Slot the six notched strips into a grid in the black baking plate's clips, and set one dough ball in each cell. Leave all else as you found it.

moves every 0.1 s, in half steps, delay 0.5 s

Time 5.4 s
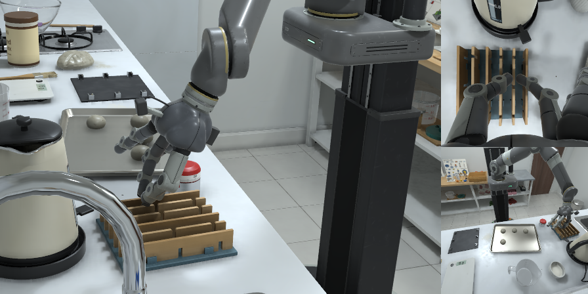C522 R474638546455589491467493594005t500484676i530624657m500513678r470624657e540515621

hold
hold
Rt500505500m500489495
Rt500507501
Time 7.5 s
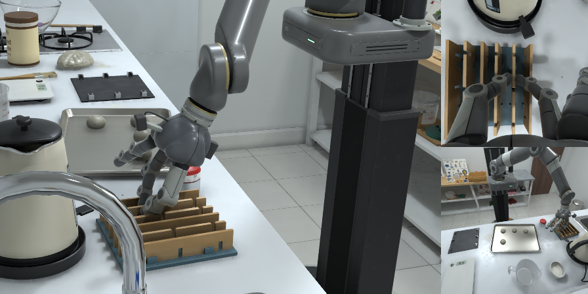C522 R474644546455589490466493594001t500485676i530624657m500509676r470624657e537518621

hold
hold
R499490502
R499476502e490486512
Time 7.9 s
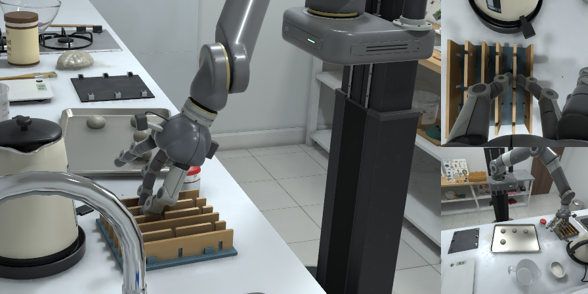C522 R474644546455589490466493594001t500487678i530624657m500511677r470624657e537518621

R499460502e485478521
R499448504
R497432516
R492424532501504498500e486444545
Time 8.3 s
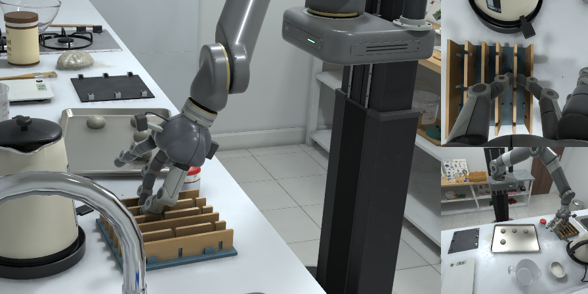C522 R474644546455589490466493594001t500488677i530624657m500512677r470624657e537518621

R484438560501516498500e486448545
R476460582500528500500
R476478592500530500500
R475484596501528498500
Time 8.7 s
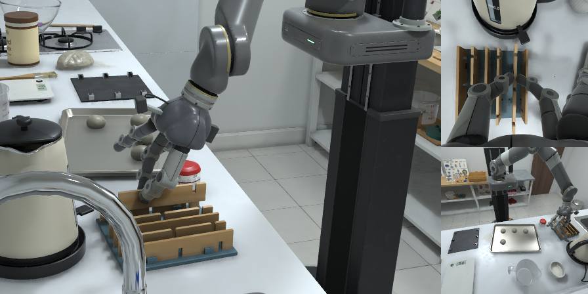C522 R474634547455589490466493594001t500488677i530624657m500512677r470624657e535513624

R471488601501530498500
R471488601501530498500
R473488598503528500500
R472488599503528500500
